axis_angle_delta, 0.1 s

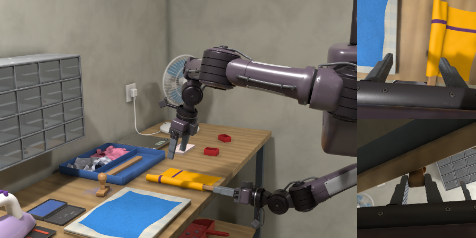R 462 -83 832, 100 -6 1, 5 95 32, 27. L 592 -28 971, 26 -1 -97, -6 -100 0, 81. Base. Camera 75 1174 1405, 38 -89 -24, -92 -39 -1

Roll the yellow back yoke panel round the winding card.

right position: 0.1 -0.2 0.1; rotation: 1.00 -0.02 0.00 9.0; gripper: 2.1
left position: 0.0 0.0 0.0
base: 0.0 0.0 0.0
